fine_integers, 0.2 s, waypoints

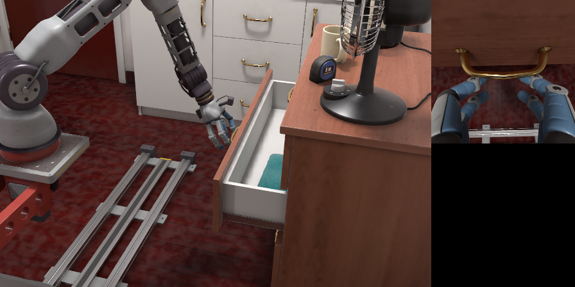R 738 -458 38, -1 -50 -87, -100 0 1, 53, tips 18 -34 147, 18 34 147, -18 34 147, -18 -34 146. Camera -697 -820 916, 82 23 -52, 28 -96 1
73818,-45819,3839,19307,-19216,5015,5257,1813,-3412,14691,1842,3445,14677,-1842,3372,14657,-1842,-3403,14617

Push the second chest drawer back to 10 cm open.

73702,-53113,4060,19148,-19484,5358,5190,1852,-3455,14654,1842,3378,14618,-1842,3457,14672,-1842,-3428,14619
